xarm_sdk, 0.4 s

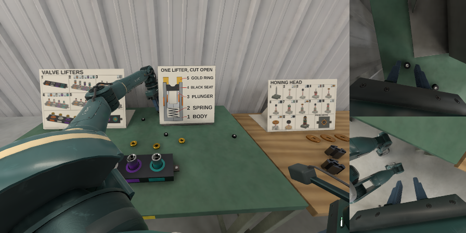R 289 -100 66, 0 1 -100, 99 -17 0, 30. L 506 558 40, 10 -24 -96, -91 -42 1, 36. Base. Head 42 33. Camera 96 59 384, 62 56 -54, 67 -74 0
right.set_servo_cartesian([289.2, -99.8, 65.7, 179.9, -0.5, 80.2])
right.set_gripper_position(231)
left.set_servo_cartesian([506.2, 557.9, 40.3, 179.5, -15.3, -65.2])
left.set_gripper_position(277)
base.move(0.0, 0.0, 0.0)
head.move(41.9, 33.0)

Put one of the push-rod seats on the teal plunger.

left.set_servo_cartesian([505.6, 557.9, 19.6, 179.5, -15.3, -65.3])
left.set_gripper_position(227)
base.move(-0.1, -0.1, 0.0)
